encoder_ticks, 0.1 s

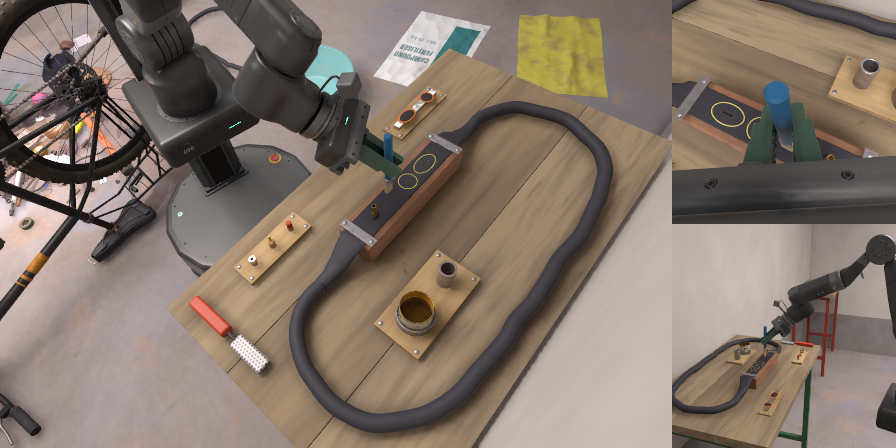R joints -10 34 82 54 32 108, 663 163 941, 56 53 -64, 68 -73 0, 12. Torso joints 365. Camera 995 -108 1462, -48 23 -84, 57 82 -11
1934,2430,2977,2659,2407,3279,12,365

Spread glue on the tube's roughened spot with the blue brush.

1934,2431,2975,2656,2409,3281,0,365
